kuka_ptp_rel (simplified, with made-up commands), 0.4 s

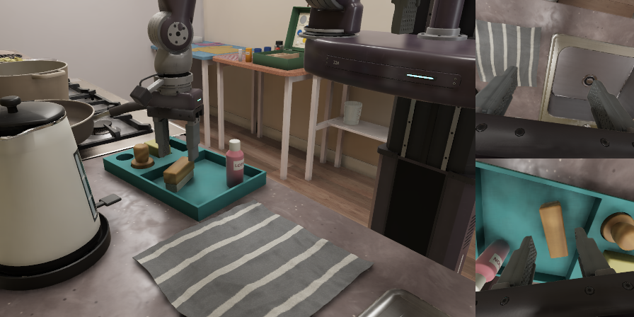R joints 9 39 22 103 0 16 139, 421 -247 990, 0 0 -100, 54 -84 0, 53. L joints 1 -1 13 114 0 54 -1, 365 195 1248, 0 0 -100, 0 100 0, 94. Torso joints 873. Base. Camera 759 354 1276, -58 -71 -41, -78 63 0

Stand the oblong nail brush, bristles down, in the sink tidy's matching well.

R: PTP_REL {A1 0.00, A2 3.58, A3 1.14, A4 -2.21, A5 -0.11, A6 -2.44, A7 0.63}
